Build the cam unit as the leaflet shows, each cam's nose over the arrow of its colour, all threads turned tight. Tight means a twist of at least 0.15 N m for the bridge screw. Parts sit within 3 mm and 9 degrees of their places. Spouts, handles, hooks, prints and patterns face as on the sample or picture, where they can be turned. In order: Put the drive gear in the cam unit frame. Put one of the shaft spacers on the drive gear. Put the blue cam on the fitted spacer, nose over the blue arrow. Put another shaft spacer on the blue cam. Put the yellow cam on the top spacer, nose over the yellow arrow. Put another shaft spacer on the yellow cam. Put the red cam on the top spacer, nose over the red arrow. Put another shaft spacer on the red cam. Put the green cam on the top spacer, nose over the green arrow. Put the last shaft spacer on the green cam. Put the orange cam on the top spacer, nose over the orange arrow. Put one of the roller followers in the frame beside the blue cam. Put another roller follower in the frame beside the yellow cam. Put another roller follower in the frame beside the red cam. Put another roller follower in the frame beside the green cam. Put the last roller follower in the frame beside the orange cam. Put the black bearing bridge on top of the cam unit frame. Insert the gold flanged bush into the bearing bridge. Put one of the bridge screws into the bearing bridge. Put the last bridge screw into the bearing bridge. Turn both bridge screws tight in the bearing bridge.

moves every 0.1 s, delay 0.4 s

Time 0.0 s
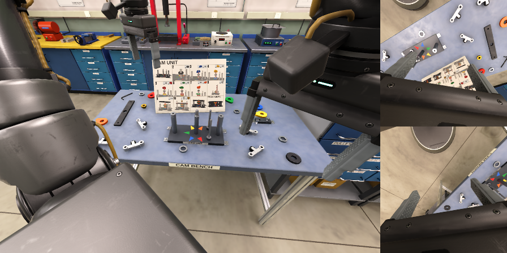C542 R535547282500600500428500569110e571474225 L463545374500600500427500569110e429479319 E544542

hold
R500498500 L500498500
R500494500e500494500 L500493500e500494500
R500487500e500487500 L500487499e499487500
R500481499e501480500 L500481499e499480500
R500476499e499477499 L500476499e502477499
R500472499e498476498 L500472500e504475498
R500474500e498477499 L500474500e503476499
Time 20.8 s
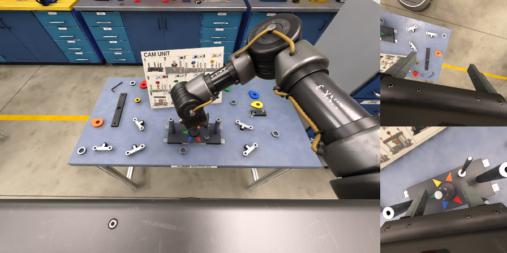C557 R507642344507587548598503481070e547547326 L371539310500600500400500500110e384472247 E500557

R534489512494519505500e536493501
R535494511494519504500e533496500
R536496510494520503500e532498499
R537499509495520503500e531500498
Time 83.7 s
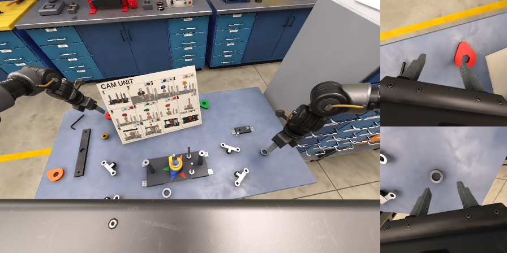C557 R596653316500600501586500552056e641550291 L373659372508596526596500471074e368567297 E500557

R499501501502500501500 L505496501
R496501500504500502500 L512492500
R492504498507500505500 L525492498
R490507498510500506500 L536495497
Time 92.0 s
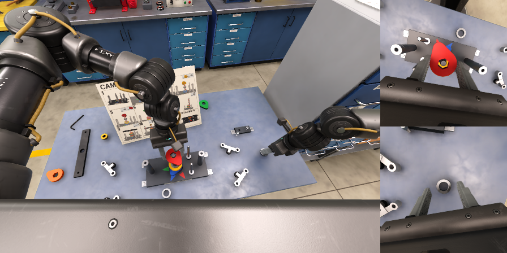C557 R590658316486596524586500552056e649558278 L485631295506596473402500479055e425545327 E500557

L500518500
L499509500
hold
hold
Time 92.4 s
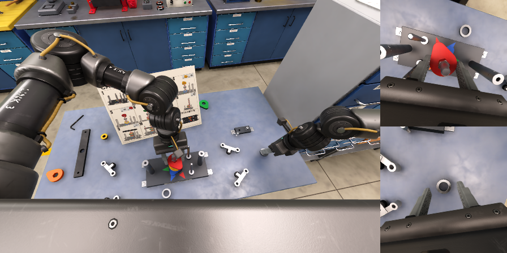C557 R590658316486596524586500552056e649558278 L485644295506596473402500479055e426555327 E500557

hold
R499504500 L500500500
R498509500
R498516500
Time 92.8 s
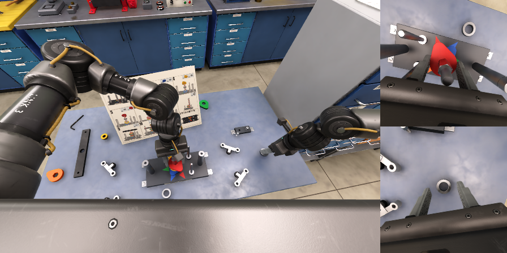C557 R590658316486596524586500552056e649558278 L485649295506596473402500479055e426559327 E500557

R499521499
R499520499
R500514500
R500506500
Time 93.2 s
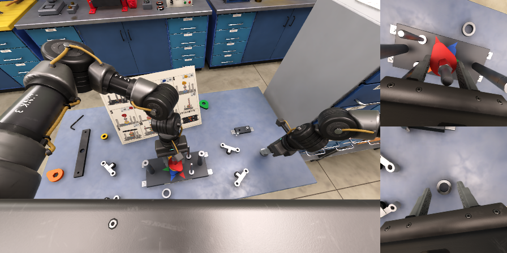C557 R590661316486596524586500552056e648559279 L485649295506596473402500479055e426559327 E500557

hold
hold
R500500500500500500469 L500500500500500500513
hold
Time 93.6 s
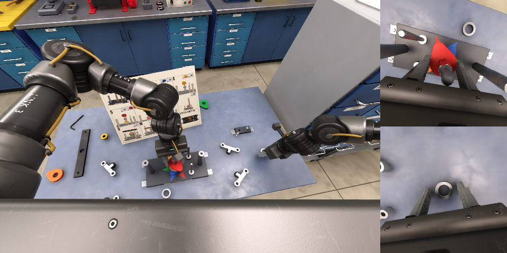C557 R589668316486596524586500552056e647564280 L485649295506596473402500479055e426559327 E500557

hold
hold
L499500499
hold
hold
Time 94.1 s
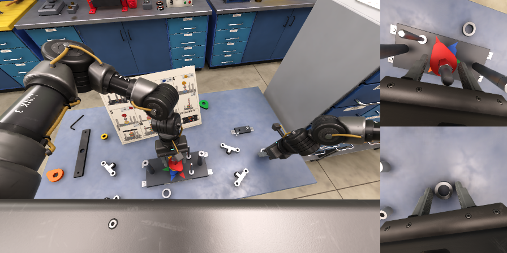C557 R589668316486596524586500552042e647564280 L485649295506596473402500479068e426559327 E500557

hold
R499493500500499500500 L500492500500499500500
R497484500 L499484501500497500500
R489473503500496500500e497483508 L492481506501491501500
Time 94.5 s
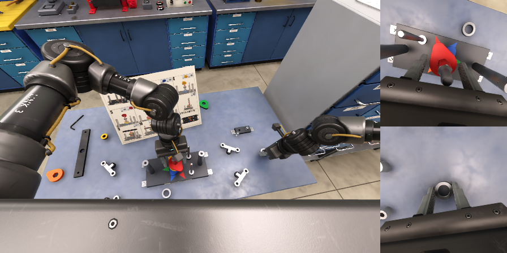C557 R589668316486596524586500552037e647564280 L485649295506596473402500479068e426559327 E500557

R479465506499494500500 L483484510502485501500
R465462509499491499500 L477488514502481501500
R455464509499491499500 L474493516502479501500
R448468508499490499500 L473495517502479501500
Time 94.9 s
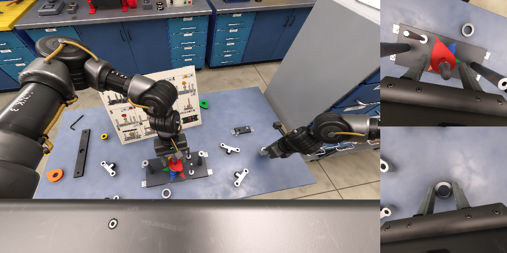C557 R589664316486596524585500553037e647562280 L484645295506596474403500476068e425557327 E500557

R447472506499490500500 L474496516502480501500e466491491
R446475503500490500500 L475497516501480501500
R444477500500490500500e449480543 L475497516501479501506
R443479497500491500500e444479540 L474498516501479500500
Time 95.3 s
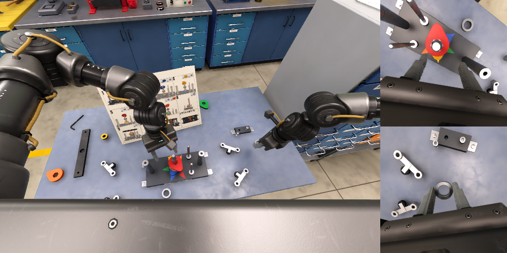C557 R574649319483596521578500562037e641554291 L476641301511597479413499450068e413553325 E500557

R442480495500491500500 L473499516501480500500
R442482492499490500500 L473500516501480499500
R443483490499490501500 L475499516501480499500
R443484487500490501500e439484520 L475500516500479499500
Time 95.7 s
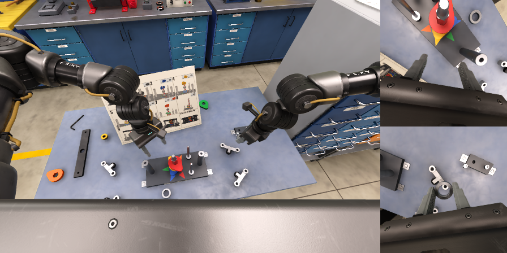C557 R551640320481596518568500573037e623547308 L465640308515598485431499427068e399551320 E500557

R443485484500490501500 L475501516500479499500
R443486481500490500500 L474502516500479498500
R444488479500490501500 L474503516499480498500
R446490475501490501500 L474504516499480498500
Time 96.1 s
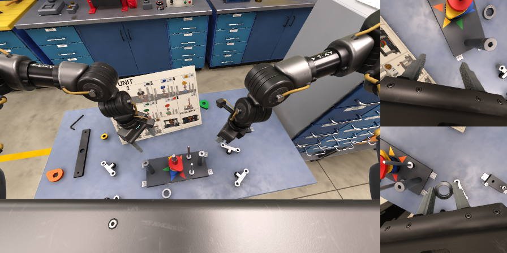C557 R528632317479597515558501581037e599540321 L455639314520598491455501411074e386550313 E500557

R448491473501491501500e439491499 L477506514499481498500
R453494472500492501500e442492495 L483507510500485498500
R460497474500493501500 L490507506500490498500
R473501481500494501500 L496504503500495499500
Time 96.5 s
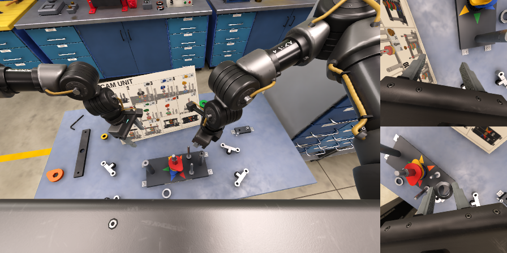C557 R506627309476596512546500589037e574534326 L444640321525597496482500402074e375552305 E500557

R486503489500496501500
R495503495 L502500501
hold
hold
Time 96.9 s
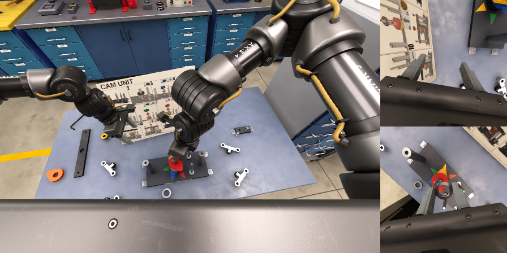C557 R487625298475596510536500593037e551532325 L438643325528596500502500400074e368554299 E500557

hold
hold
R500503500
R500507500
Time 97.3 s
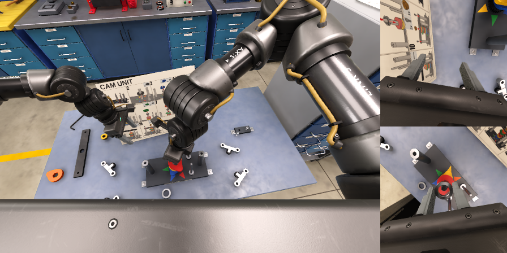C557 R484626296473596509533500594037e545533324 L437643325528596501502500400074e367555298 E500557

R500514499
R500521499
R500528500
R500532501
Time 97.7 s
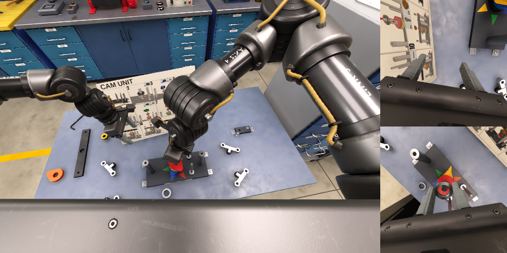C557 R484627296474596509533500594037e546533324 L437643325528596501502500400074e368555299 E500557

R501531500 L500500500
R501527500
R500518500
R500510500
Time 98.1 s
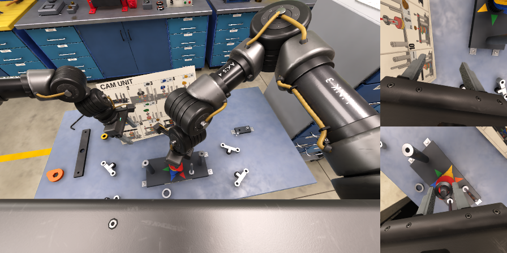C557 R484636296474596509533501594037e545541325 L438643325528596501502500400074e368555299 E500557

R500504500
hold
hold
hold
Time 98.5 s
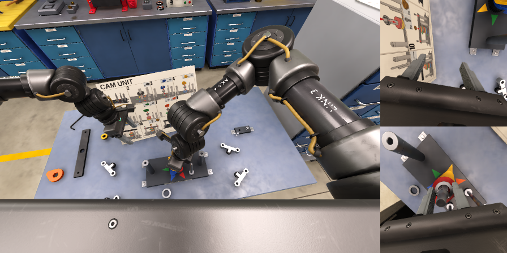C557 R484646296473596509533500594037e545552325 L437643325528596501502500400074e367555299 E500557

R500501500500500499513
hold
hold
hold
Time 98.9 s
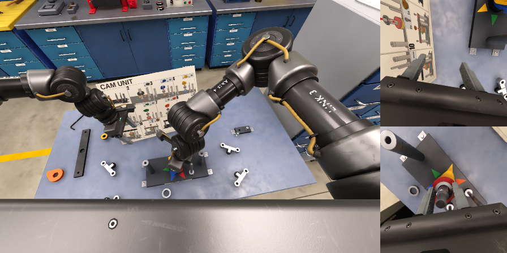C557 R484646296473596509533500594037e545553325 L437643325528596501502500400074e367555299 E500557

R500495499
R500487500
R500474500
R500459500e501460498
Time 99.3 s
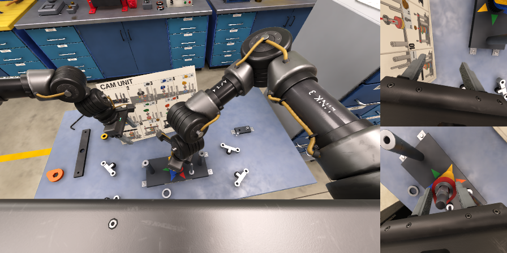C557 R484647296474596509533500594050e544553325 L437643325528596501502500400074e368555299 E500557

R502455506500501501500e509456498
R505459518501502501500
R509473533501503502500
R514486548502503502500
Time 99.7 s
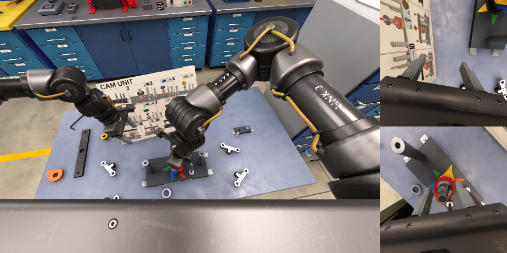C557 R484639296474596509534500594050e544548325 L437643325528596501502500400074e367555298 E500557

R520497555502504503500
R523502556502504503500
R524506555502504503500
R525508554502504503500e540510499
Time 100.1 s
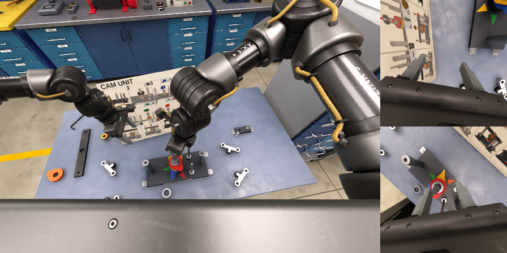C557 R487625305472595511536500593050e552533326 L437643325528596501502500400074e368555299 E500557

R527509553502504503524
R529510553502504503500
R530512551502504503500
R530514550502505503500
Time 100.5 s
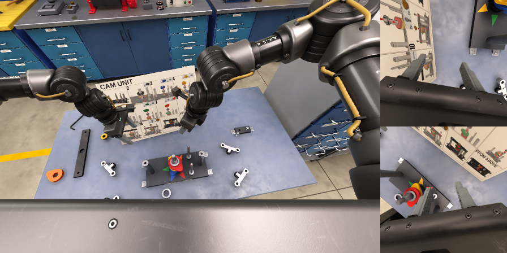C557 R495626328469594515541499591050e570537327 L437643325528596501502500400074e367555298 E500557

R531516549502505503500
R531516549502504503500
R530518548502504503500
R529520548502504503500
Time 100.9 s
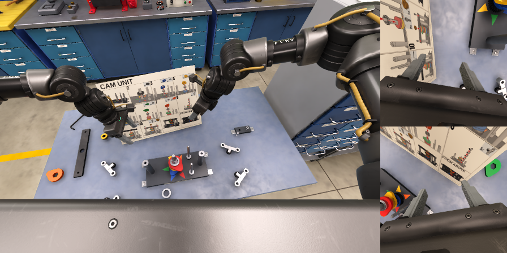C557 R507630349467592519546498589074e585541325 L437643325528596501502500400074e367554298 E500557

R527524547502504503500
R522527547502504504500e492522502
R510532543502504504500
R493534536502504503500
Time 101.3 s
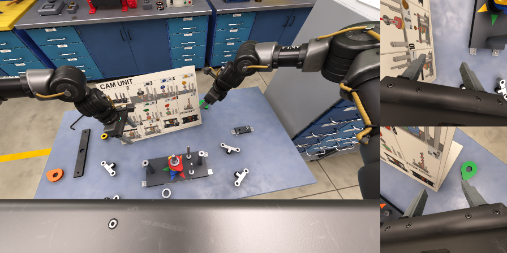C557 R520638370464590523552499586074e592549324 L437643325528596501502500400074e367554299 E500557

R480531525502503502500
R477520514502503502500
R482511505
R491504500
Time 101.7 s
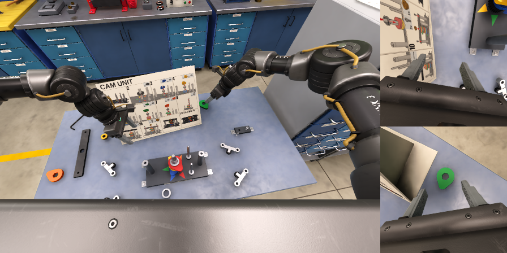C557 R527650388461588527556500583074e589558324 L437643325528596501502500400074e367554299 E500557

hold
hold
hold
R499504499
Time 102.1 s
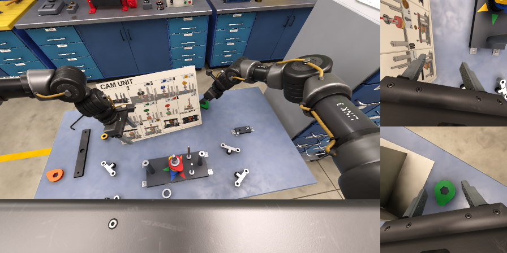C557 R520657393460587529559500581074e578568325 L438643325528596501502500400074e368555298 E500557

R499509499500499500500
R499517499
R499522499500499500500
R500520499500499500500
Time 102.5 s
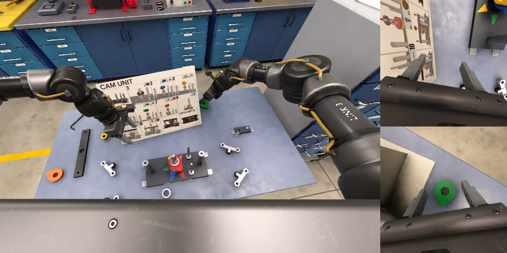C557 R519657393460587530559500581074e577568325 L437643325528596501502500400074e367555298 E500557

R500514500
hold
R500503499
hold
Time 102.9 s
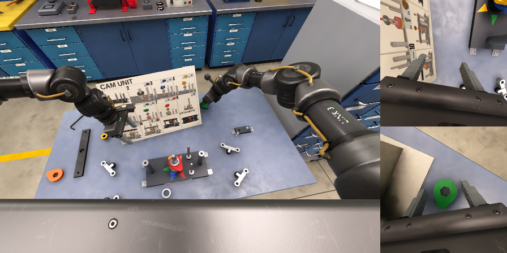C557 R519665393459587529558500582074e574572325 L437643325528596501502500400074e367555299 E500557

R500500500500500500469
hold
hold
hold
hold
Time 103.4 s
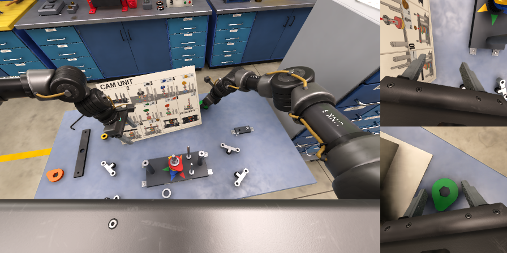C557 R519667393459587529557500582074e573575324 L437643325528596501502500400074e367555299 E500557

hold
hold
hold
R502493500500502500500 L500498500500497501500
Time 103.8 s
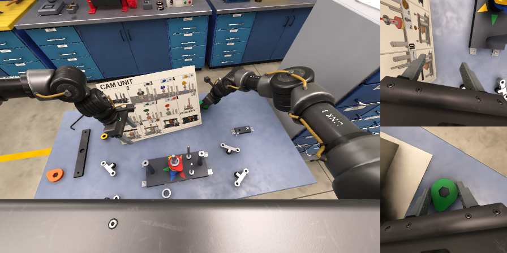C557 R519667393459587529557500582055e573575324 L437643325528596501502500400074e367555299 E500557

R504486500500505500500 L499497500499494501500
R509480499500511500500 L496496499499490502500
R513477497500516500500 L492496499498486502500
R514473496500519500500 L489497499498482503500
R513473494500520500500 L488498499498481503500
R511473492500521500500 L487500499499480503500e496495496
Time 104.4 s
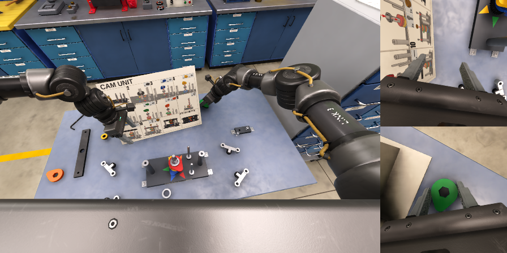C557 R520664393461587531561500579055e575573324 L437643325527596501508499400074e368554299 E500557

R510474490500521500500 L486501499499479503500
R508474488500521500500 L487502498499479503500
R507475486499520500500 L487503498499480503500
R505475485499520500500 L487503499500480502500
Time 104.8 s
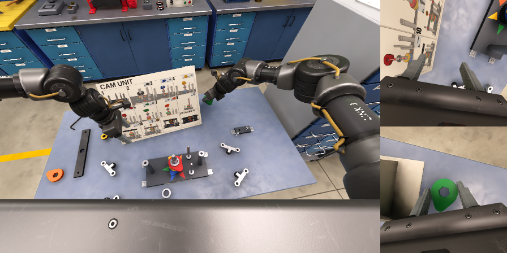C557 R525653391470587540580500560055e585567324 L433641325522597505532497405074e366553297 E500557

R504476483500521500500 L487504499500479502500
R502477481500521500500 L487504498500479502500
R500478481500521500500 L487504499500480501500
R499479480499521499500e478485506 L488504499501480501500
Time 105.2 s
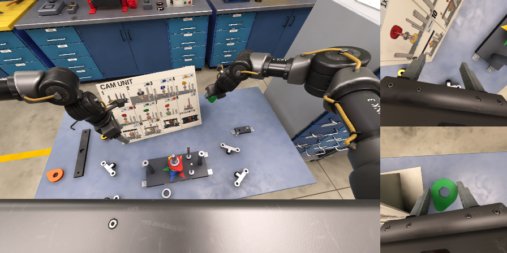C557 R529643386483587547594500534055e590561324 L427643324516598509558498419074e364553295 E500557

R498480479499521499500e472476506 L488505499501479501500
R497481477499521499500e468470506 L488506499502479501500
R497482476499521500500e466466504 L488506499502480501500
R496483475499521500500e462466502 L489507499502480501500
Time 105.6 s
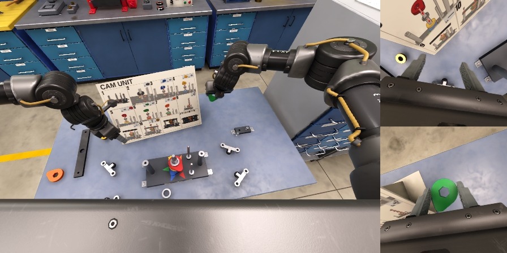C557 R530634379497586551600501505055e588556325 L422644324511598513579499439074e362554293 E500557

R495485474499521499500e460465499 L490507499502480500500
R494487474499521499500e458468497 L490507499503480500500
R493491474499520499500e461473495 L490509499503480500500
R494496479499516500500e468481495 L491509499503479499500
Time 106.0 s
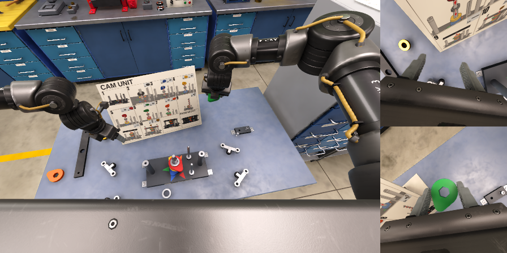C557 R529626370511586549597501476055e577545327 L417647323505598518594502465074e361555291 E500557

R497501487499511500500e477489496 L493510500503480499500
R500502495500506500500e488496498 L495510500503481499500
R500502498500502500500e497501500 L497509501503483500500
Re500501500 L498506501503488500500
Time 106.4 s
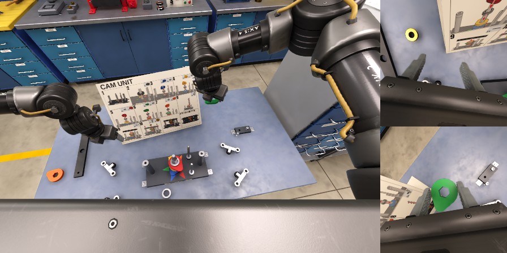C557 R526621359525586544587500450055e562532326 L413650323499597522600502494074e361557290 E500557

L499504500502492500500
L500502499
L500501499
hold
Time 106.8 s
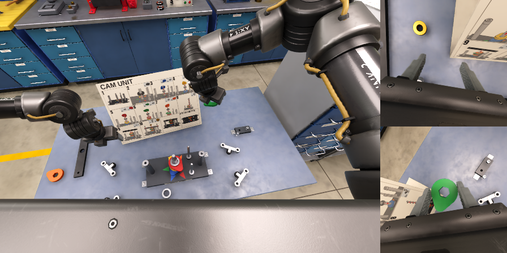C557 R526621357528586542583500444055e556530325 L411654323494596526598501520074e361560291 E500557

hold
hold
B497500504
B486500516
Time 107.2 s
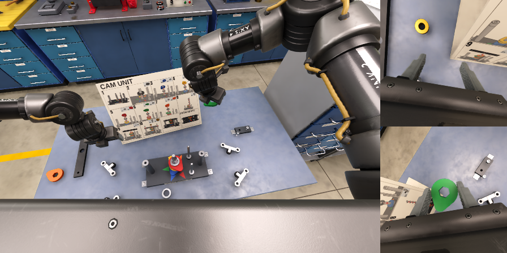C557 R526621357528586542583500444055e556529325 L411655323493596527597500524074e362561291 E500557

B471499532
R497496495 L497498495 B457499543
L497497492 B447498551
R499495493 B441498560
R501497495 B441498562
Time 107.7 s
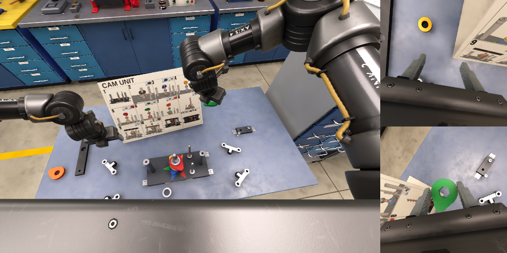C558 R525622357528587541583500444055e555529323 L410655322493596526597501524074e361561290 E500557

B445498559
B454499551
B466500538
B481500521
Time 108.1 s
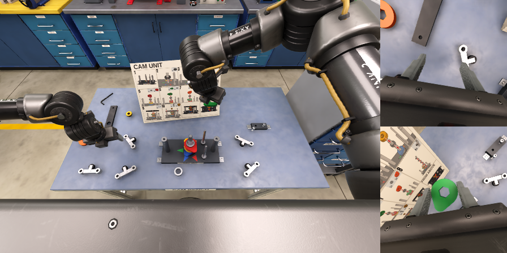C557 R526621357528586542583500444055e557529325 L411655323493596527597500524074e362561291 E500557

L502501503
R504502504 L503501504
hold
R501501501
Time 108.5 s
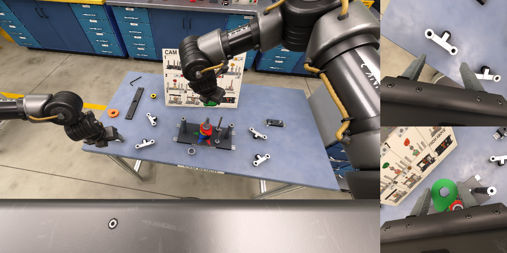C557 R525621358528586542583500444055e556529326 L411654324493596527597500524074e362561292 E500557

hold
hold
hold
hold
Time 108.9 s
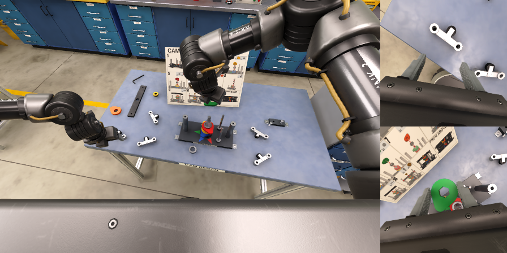C557 R526621357528587541583500444055e556529324 L411655323493596526597500524074e361561290 E500557

hold
hold
R499497497500503500500 L498496503500498500500
R499495494500506500500e490492497 L497492509500495500500
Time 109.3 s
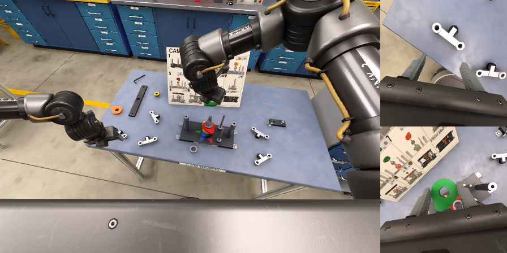C557 R526621357528586542583500444055e556529326 L411654323493596527597500524074e362561292 E500557

R499495489500512500500e482489495 L493491524499490499500
R498497485500516500500e476487493 L489492539499485499500
R497500481500519500500e472487491 L486494550499482500500
R497502480500520500500e470488490 L485497553499480500500
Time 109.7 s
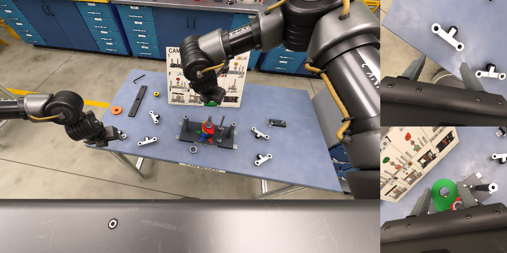C557 R526621357529587541582500443055e556529325 L410654324493596526597500525074e362561291 E500557

R497504479499521500500e471491490 L485500554500479500500
R497506480499521500500e473493490 L485501555500479500500
R497508481500521500500e476498492 L485504555501479501500
R498509484500519500500e483505496 L485506554501480501500
